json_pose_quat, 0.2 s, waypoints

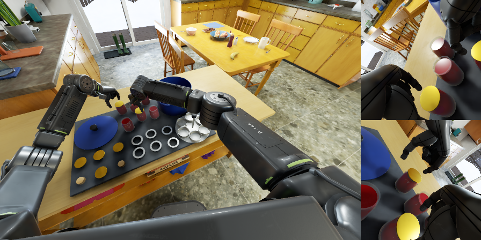R 611 158 112, 4 -3 -100, 76 64 1, 36, tips 13 6 105, 13 73 106, 5 37 62, -8 33 55, -18 33 50. L 655 283 120, 0 7 -100, -90 43 3, 37, tips 13 -6 105, 13 -73 106, 5 -37 63, -8 -34 55, -18 -33 50. Base. Camera 131 -8 582, 61 -8 -79, -12 -99 0
{"right": {"position": [0.611, 0.158, 0.112], "rotation": [0.024, 0.422, 0.906, -0.004], "gripper": 0.036, "thumb": [0.013, 0.006, 0.105], "index": [0.013, 0.073, 0.106], "middle": [0.005, 0.037, 0.062], "ring": [-0.008, 0.033, 0.055], "little": [-0.018, 0.033, 0.050]}, "left": {"position": [0.655, 0.283, 0.120], "rotation": [0.019, -0.533, 0.845, 0.029], "gripper": 0.037, "thumb": [0.013, -0.006, 0.105], "index": [0.013, -0.073, 0.106], "middle": [0.005, -0.037, 0.063], "ring": [-0.008, -0.034, 0.055], "little": [-0.018, -0.033, 0.050]}, "base": [0.000, 0.000, 0.000]}

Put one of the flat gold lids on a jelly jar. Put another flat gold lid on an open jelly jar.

{"right": {"position": [0.611, 0.158, 0.117], "rotation": [0.024, 0.422, 0.906, -0.005], "gripper": 0.035, "ring": [-0.008, 0.034, 0.055]}, "left": {"position": [0.543, 0.304, 0.095], "rotation": [0.008, -0.478, 0.878, 0.009], "little": [-0.017, -0.032, 0.050]}}
